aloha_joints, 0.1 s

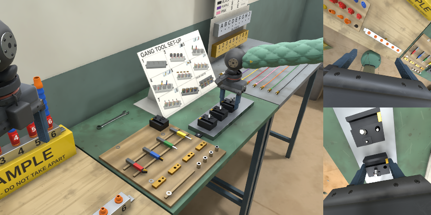R joints 52 102 -68 100 -85 74 -74, 502 -831 906, 0 0 -100, 95 -30 0, 60. L joints 107 28 -88 98 -74 98 -109, 743 6 1207, 0 0 -100, 0 -100 0, 110. Torso joints 641. Camera 350 268 1559, 33 -78 -53, -92 -40 0
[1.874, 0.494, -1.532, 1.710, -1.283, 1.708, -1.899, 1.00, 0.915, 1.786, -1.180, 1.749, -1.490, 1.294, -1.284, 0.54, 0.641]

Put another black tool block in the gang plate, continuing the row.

[1.874, 0.493, -1.532, 1.709, -1.283, 1.708, -1.899, 1.00, 0.914, 1.783, -1.181, 1.746, -1.490, 1.294, -1.285, 0.68, 0.641]
